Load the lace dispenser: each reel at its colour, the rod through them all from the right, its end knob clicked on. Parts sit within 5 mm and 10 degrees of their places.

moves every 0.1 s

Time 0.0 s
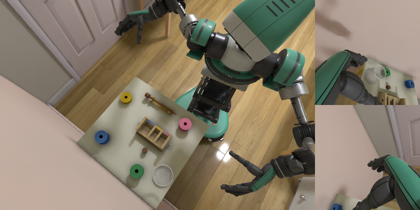C569 R468656391456549425417510555096t515488623i521606624m504606625r487607622l472604602e521681481 L560667256421548538526470592096t515512623i521394624m504394625r487393622l472396602e660695292

hold
B499500495
B498500481
B495500463
B493501448
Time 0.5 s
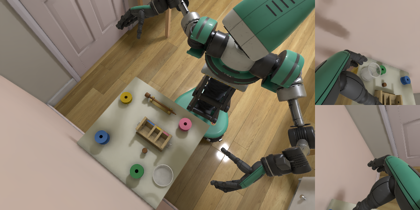C569 R468656403450550429422510562096t515488623i521606624m504606625r487607622l472604602e526681486 L549667261424548544533470590096t515512623i521394624m504394625r487393622l472396602e654695290

B492501440
B493501439
B493501445
B494501457
B497500474
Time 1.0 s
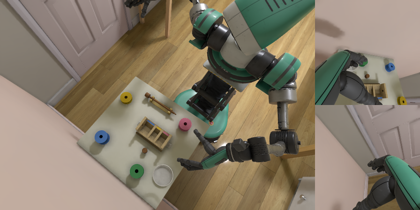C569 R474656433437549440435510576096t515488623i521606624m504606625r487607622l472604602e548681503 L526667278434548558549470582096t515512623i521394624m504394625r487393622l472396602e633695285

hold
hold
hold
hold
L501499501
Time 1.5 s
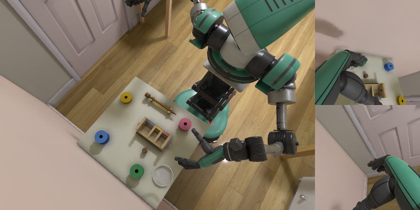C569 R474656433437549440436510576096t515488623i521606624m504606625r487607622l472604602e549681504 L525667278434548558550470581096t515512623i521394624m504394625r487393622l472396602e631695285

hold
hold
hold
hold
Li499500500m500513500r500505501
Li496500500m500539491r500528499l501515506
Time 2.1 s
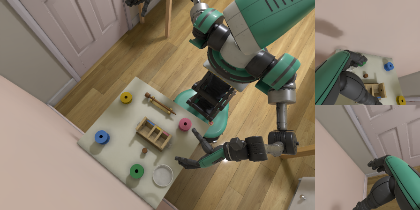C569 R474656433437549440436510576096t515488623i521606624m504606625r487607622l472604602e549681504 L525667278434548558550470581096t515512623i521394624m504397625r487394622l472396602e631695285

Li495500500m501556468r501560478l505546502
Li496500500m502545454r502558452l507563477
Lm502521461r505532448l506545454
Ll503516461
Ll501501482
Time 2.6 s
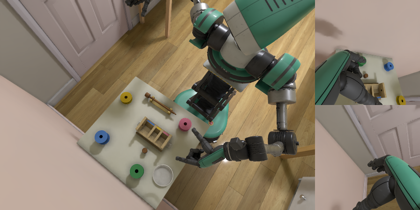C569 R474656433437549440436510576096t515488623i521606624m504606625r487607622l472604602e549681504 L525667278434548558550470581072t515512623i516395624m506456576r490460569l478462567e631695285

Ll500499493
hold
Ri501500500r500495501
Rm501500500r500472499l501485506
Ri502500500m502500500r501440477l505454502
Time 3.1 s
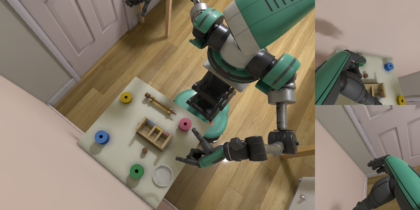C569 R474656433437549440436510576096t515488623i522605624m504606625r487596623l472601604e549681504 L525667278434548558550470581072t515512623i516395624m506456575r490460566l478461560e631695285

Rr502443452l507437477
Rr505469448l506455454
Rr502494470l504484459
Rr500499493l500500480
Rr500500498l500501494
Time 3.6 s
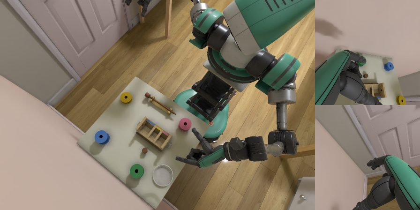C569 R474656433437549440436510576096t515488623i523606624m506606625r490540568l478539564e549681504 L525667278434548558550470581072t515512623i516395624m506456575r490460566l478461560e631695285

Rr500500497l501500497
R499500498501499500500
R498501494503497500500r500500499
R496503490505495500500e487499497
R495505485507493500500e482499496
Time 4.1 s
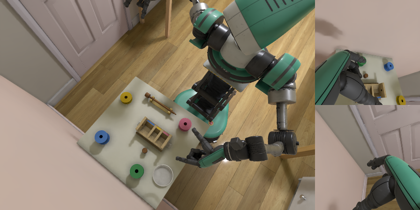C569 R473657431439552440433507574096t515488623i523606624m506606625r490540566l479539559e547681504 L525667278434548558550470581072t515512623i516395624m506456575r490460566l478461560e631695285

R494506480510491500500e479497496
R493508474513489500500e474496495
R493510469514486500500e469496491
R493513465516484500500e465498488
R494515461518482501500e462499485
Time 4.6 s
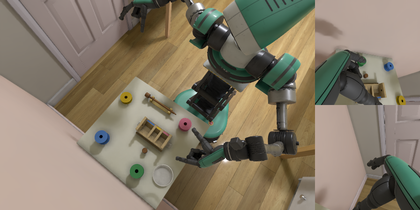C569 R470662416453567442417491556096t515488623i523606624m506606625r490540566l479539559e531679500 L525667278434548558550470581072t515512623i516395624m506456575r490460566l478461560e631694285

R496517457519481502500e460499481
R499519453521479503500e459498477
R502522449522477503500e458498472
R506524447522476504500e458501467
R510526445523475506500
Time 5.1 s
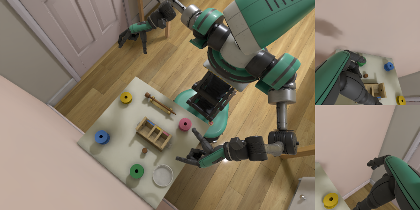C569 R471676388472587460404471504096t515488623i523606624m506606625r490540566l479539559e508678486 L525667278434548558550470581072t515512623i516395624m506456575r490460566l478461560e631694285

R515527444523473507500
R520529444522472508500
R526530445522471509500
R531529446521471510500e473510449
R536529449520471511500
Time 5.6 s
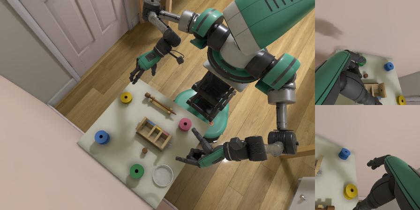C569 R484692359471594484425467443096t515488623i523606624m506606625r490540566l479539559e490683459 L525667278434548558550470581072t515512623i516395624m506456575r490460566l478461560e631695285

R540528452519471512500
R544526455517471512500e489514445
R547525459516471513500e494516446
R548523463514471513500e499516449
R549520467512473513500e503516450
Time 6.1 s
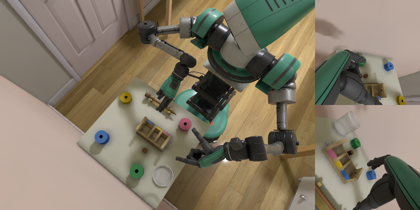C569 R508705337454588494475480405096t515488623i523606624m506606625r490540566l479539559e485690429 L525667278434548558550470581072t515512623i516395624m506456575r490460566l478461560e631694285

R549517472510475513500e506516454
R549515477508476512500e509514459
R547512481506478511500e511513463
R544510484505480511500e513513466
R539508487504482510500e513511471
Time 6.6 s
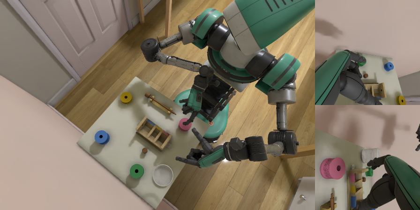C569 R533712325439577483519493402096t515488623i523606624m506606625r490540566l479539559e490698406 L525667278434548558550470581072t515512623i516395624m506456575r490460566l478461560e631695285

R534506491503484508500e512509477
R529505494502487507500e511508481
R524503495502490506500e510506484
R518502496501493504500e508504488
R512501498500495502500e504502494
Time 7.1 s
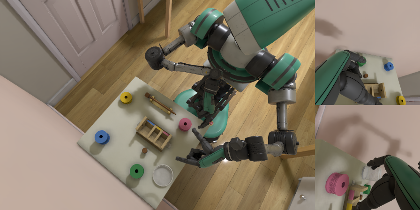C569 R546714322435571473538500408096t515488623i523606624m506606625r490540566l479539559e496701396 L525667278434548558550470581072t515512623i516395624m506456575r490460566l478461560e631694285

Re501502498
R501499500500499500500
hold
hold
hold
R497507500t500505501i500492501m500494500
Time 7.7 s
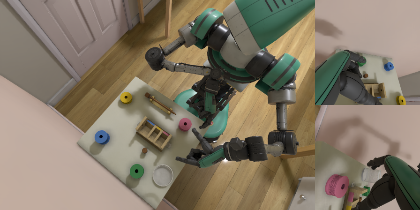C569 R547714321435571472540500408096t515488623i523606624m506606625r490540566l479539559e497702395 L525667278434548558550470581072t515512623i516395624m506456575r490460566l478461560e631695285

R493517498t500511501m500489500
R488529496501500501500t500508501i501493500m500495500
R485536495t500505500i501496500m500495500
R486537496t500504501
R488532497t500509501i500495501m500494500r500500498l500500498
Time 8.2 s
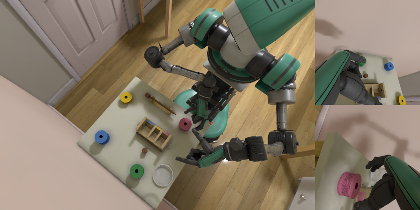C569 R541729319435571473540501408082t515499624i524595625m506596625r490540566l479539559e495708403 L525667278434548558550470581072t515512623i516395624m506456575r490460566l478461560e631695285

R492523497t499500500i499500500m500499500r499500500l500500501
R494516498t500497499i500501500r500500501l500500501
R496512499r500500501
R497508499i500501500e499499503
R499504499
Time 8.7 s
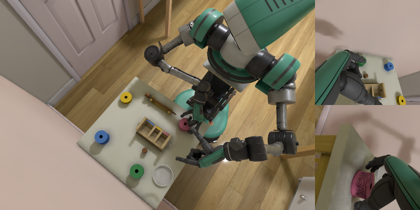C569 R537738318435571473540501408082t515498624i524595626m506595625r490540566l479539560e494711407 L525667278434548558550470581072t515512623i516395624m506456575r490460566l478461560e631695285

hold
hold
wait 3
R500498500
hold
hold
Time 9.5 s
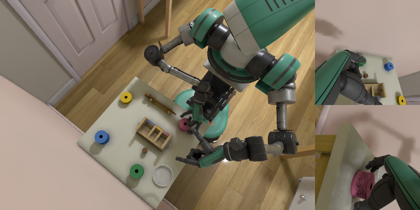C569 R537738318435571473540501408082t515498624i524595626m506595625r490540566l479539560e494711407 L525667278434548558550470581072t515512623i516395624m506456575r490460566l478461560e631695285

hold
Rt500507500i500495500m501494500
Rt500513500i500489500m501489500
Rt500513500i500489500m500488500
Rt500511500i500489500m500488500
Rt500503500i500501500m500499500
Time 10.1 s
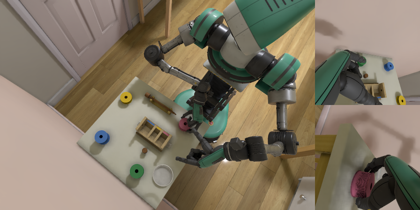C569 R537738318435571473540501408061t515508624i524584626m507584626r490540566l479539560e494711407 L525667278434548558550470581072t515512623i516395624m506456575r490460566l478461560e631695285

Rt500512500i500499500m500497499r500500497l500500498
Rt501520498i499495499m500494498l501500497
Rt501520498i499492500m500491498r500500497
R500497500500501499500t501520497i499489499m499487498r500500497l501501497
R499491500499502496500i499488499m499486498r500500497
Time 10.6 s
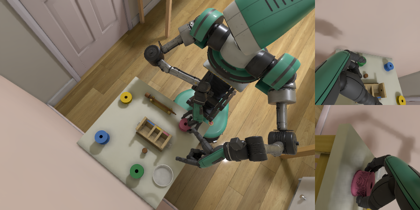C569 R537737318436572473539500408059t515511624i523585625m506586625r490540562l479540556e494711407 L525667278434548558550470581072t515512623i516395624m506456575r490460566l478461560e631695285

R496483499498504492500t501520497r500500497l500500498
R493477497498506487500i500490499m500488498r500500497l500500498
R490476495497507484500
R488477494497507484500t501522498i500491500r500501497l500501498
R486479493497508484500
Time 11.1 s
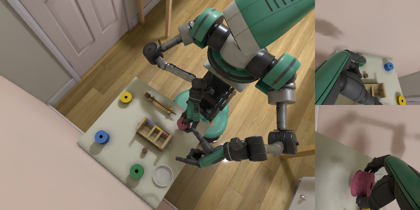C569 R534727316451584476528489405059t515510624i524584625m506585625r490540559l479540553e493709409 L525667278434548558550470581072t515512623i516395624m506456575r490460566l478461560e631695285

R485480492497508483500
R484482492497507483500r500501499l500501499
R483484492497507483500
R483486492497508483500
R483487492497508484500r499501499l500501499e498498505
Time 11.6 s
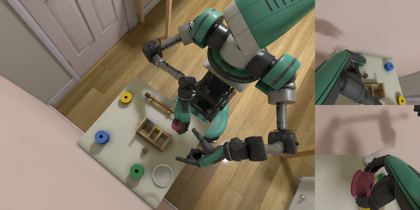C569 R526718311479595476506477403059t515510625i524584625m506585625r490541557l478542552e492709413 L525667278434548558550470581072t515512623i516395624m506456575r490460566l478461560e631695285

R483488492497508484500
R482488492497508484500
R482490492497507483500
R482492492497507483500
R482493492497508484500
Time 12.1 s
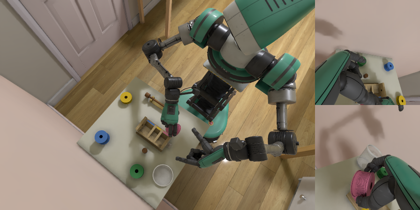C569 R518713307503596473487474404059t515510625i524584625m506585625r490542556l478542551e491710415 L525667278434548558550470581072t515512623i516395624m506456575r490460566l478461560e631695285

R483493492497508484500
R483495492497508483500
R484496492497508483500
R484498493497507484500
R484499493496507484500
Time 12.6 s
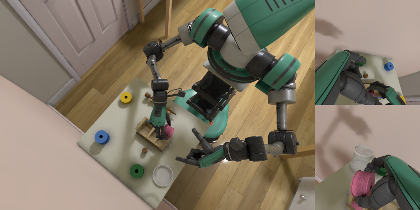C569 R510710302528590466465477409059t515510625i524584625m506585625r490542556l478542551e493713415 L525667278434548558550470581072t515512623i516395624m506456575r490460566l478461560e631694285

R485501494497508483500
R487503494497508483500
R488506495497508484500
R490509496497507485500
R493509498497506487500
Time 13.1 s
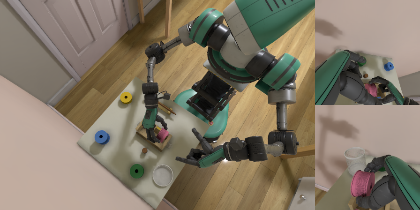C569 R503712298550574455445486417059t515510625i524584625m506585625r490542556l478542551e495718417 L525667278434548558550470581072t515512623i516395624m506456575r490460566l478461560e631694285

R496508499498505490500
R499506500499503494500
hold
hold
hold
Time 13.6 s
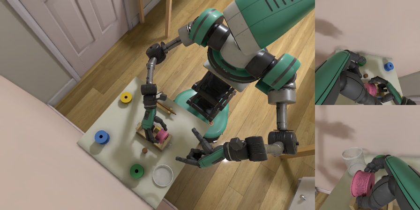C569 R503714298554569452441490420059t515510625i524584625m506585625r490542556l478542551e496721418 L525667278434548558550470581072t515512623i516395624m506456575r490460566l478461560e631694285

R502507500
R503514500501499500500t500522497i499490499m500489498r500501500
R503519500
R502521500e502505506
R501521500
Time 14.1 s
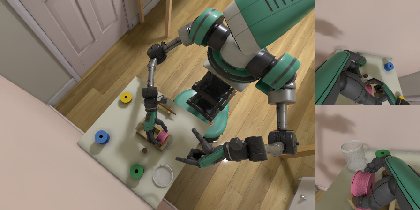C569 R504722298554569453442490419059t514510624i524584625m506585625r490543556l478542551e497723419 L525667278434548558550470581072t515512623i516395624m506456575r490460566l478461560e631695285

R499518501
R500514501
R500510500
R500508500
R500507500
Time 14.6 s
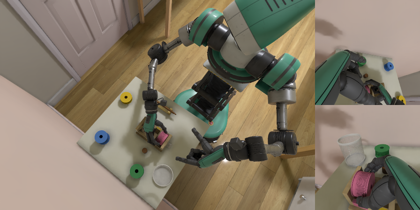C569 R504729298554569453442490419059t514510624i524584625m506585625r490543556l478542551e499726421 L525667278434548558550470581072t515512623i516395624m506456575r490460566l478461560e631694285

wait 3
R501500500t501511499i499495500m500494499
Rt500501500i500499500m500499500
Rt500499500i500501500m500501500
R500500501t500499500i500502500m500501500
Rt500499500i500502500m500502500
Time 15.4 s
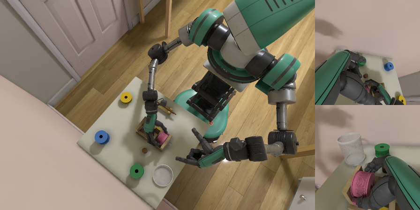C569 R504730298554569453442490419063t514508624i524585625m506587625r490543556l478542551e499726421 L525667278434548558550470581072t515512623i516395624m506456575r490460566l478461560e631695285

R500500501500500501500t500498500i500502500m500502500
R500496501500499504500t500491500i500507500m500508500r500499502l501498502
R499492502501497507500t500491500i500508500m500509500r500498506l500499502
R497489507502495511500m500506500r500499505l500499504
R494487512502494515500m500501500r500499503l500499503
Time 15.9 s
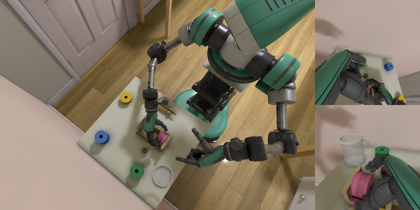C569 R503729299550574455445487417080t514500625i524594625m507596625r490541560l478541553e497724422 L525667278434548558550470581072t515512623i516395624m506456575r490460566l478461560e631695285

R491488516503493517500m500499500r500500502l501498505
R489489519503493517500t501500500r500500502
R488491522503492518500r500500502l501499503
R487492524503492518500r500500502
R486493525503493517500r500500502l500500501
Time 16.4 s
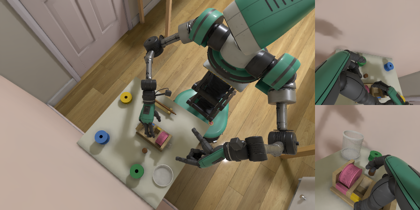C569 R496723310526590465465475410082t515499624i524595625m507595625r490541564l479539559e492717429 L525667278434548558550470581072t515512623i516395624m506456575r490460566l478461560e631695285

R486494526503493517500
R485494526503493518500r500499501
R484495527503493518500
R484496528503492517500
R485498528503492517500
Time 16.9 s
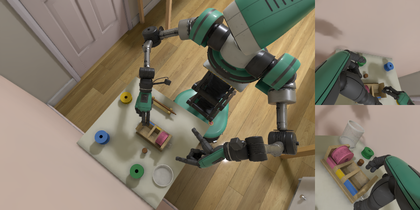C569 R486721325499596472487472405082t515499624i524595625m507595625r490540566l478539559e490710442 L525667278434548558550470581072t515512623i516395624m506456575r490460566l478461560e631695285

R485498528503493517500
R484499528503493518500
R484499527503493518500
R484500527503493517500
R484501527503493517500
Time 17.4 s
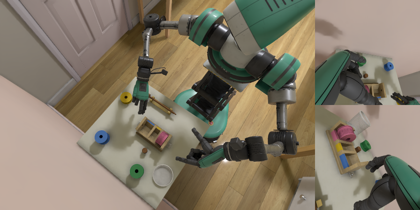C569 R477721340471592475509476403082t515499624i524595625m507595625r490540566l478539559e491702457 L525667278434548558550470581072t515512623i516395624m506456575r490460566l478461560e631695285

R484502527503493518500
R485503525503493518500
R485504524503493517500
R486505523503493517500
R487507521503493517500
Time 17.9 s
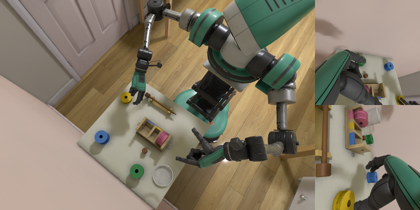C569 R467722354446580473528487405082t515499624i524595625m507595625r490540566l478539559e497689472 L525667278434548558550470581072t515512623i516395624m506456575r490460566l478461560e631695285

R488508517503493517500
R489509513503493516500
R493509508503495513500
R497507503502497508500
R499503501501498504500
